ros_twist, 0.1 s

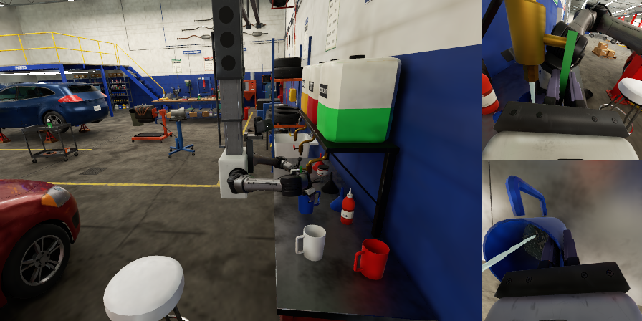R 506 -111 152, 36 19 -91, 39 -92 -4, 11. L 440 -39 273, 10 -98 14, -99 -11 -3, 12. Camera 225 -1542 931, -11 93 -34, 99 11 -4

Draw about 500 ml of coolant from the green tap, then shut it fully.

right_twist: {linear: {x: 0.000, y: 0.000, z: 0.000}, angular: {x: 0.00, y: 0.00, z: 0.00}}
right_gripper: {position: 0.000}
left_twist: {linear: {x: 0.006, y: 0.020, z: 0.002}, angular: {x: 0.38, y: -0.01, z: 0.00}}
left_gripper: {position: 0.000}
